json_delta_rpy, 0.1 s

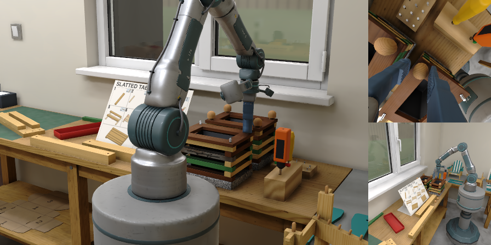R 478 -200 185, -1 0 -100, -100 -2 1, 43. Base. Camera -1130 -325 647, 94 21 -27, 21 -98 0

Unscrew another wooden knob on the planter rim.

{"arm": {"position": {"x": 1.7, "y": 4.0, "z": -0.2}, "rotation": {"roll": 0.0, "pitch": 0.0, "yaw": -12.7}}}
